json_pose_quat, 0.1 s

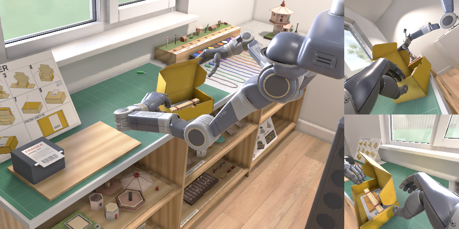R 575 -202 899, -1 64 -77, 92 30 24, 50, tips 15 14 124, 21 80 125, 4 80 125, -12 80 121, -28 83 109. L 559 65 825, 6 -75 -66, -3 66 -75, 16, tips 15 -31 125, 20 -63 126, 4 -63 125, -13 -62 121, -28 -65 109. Base. Camera -250 1116 1572, 51 -70 -50, -78 -62 6
{"right": {"position": [0.575, -0.202, 0.899], "rotation": [0.193, -0.520, -0.782, -0.283], "gripper": 0.050, "thumb": [0.015, 0.014, 0.124], "index": [0.021, 0.080, 0.125], "middle": [0.004, 0.080, 0.125], "ring": [-0.012, 0.080, 0.121], "little": [-0.028, 0.083, 0.109]}, "left": {"position": [0.559, 0.065, 0.825], "rotation": [0.021, -0.026, 0.911, -0.412], "gripper": 0.016, "thumb": [0.015, -0.031, 0.125], "index": [0.020, -0.063, 0.126], "middle": [0.004, -0.063, 0.125], "ring": [-0.013, -0.062, 0.121], "little": [-0.028, -0.065, 0.109]}, "base": [0.000, 0.000, 0.000]}

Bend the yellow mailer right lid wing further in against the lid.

{"right": {"position": [0.578, -0.201, 0.897], "rotation": [0.194, -0.521, -0.782, -0.282], "gripper": 0.051, "ring": [-0.013, 0.080, 0.121], "little": [-0.027, 0.082, 0.109]}, "left": {"position": [0.558, 0.064, 0.810], "rotation": [0.012, -0.031, 0.916, -0.399], "gripper": 0.001, "middle": [0.005, -0.040, 0.115], "ring": [-0.013, -0.063, 0.121]}}
